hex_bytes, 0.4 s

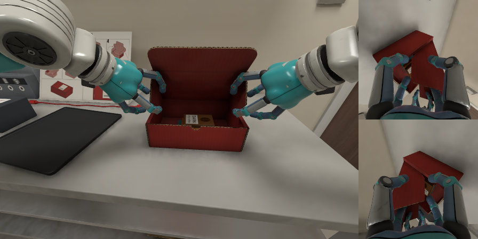R 155 137 302, -34 67 66, -66 33 -67, 56, tips 0 -35 123, 35 0 123, 0 35 123, -34 0 123. L -69 138 321, 46 67 58, -52 -33 79, 55, tips 0 34 123, 34 0 123, 0 -34 123, -34 0 123. Base. Head 6 32. Camera 1056, 0 52 85, 100 0 0

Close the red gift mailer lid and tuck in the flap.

7F87FC7D880E8937DF8D28008008008008008008008008008008008007F38027D480087D8248EB80080080080080080080080080080E800806800800800800800
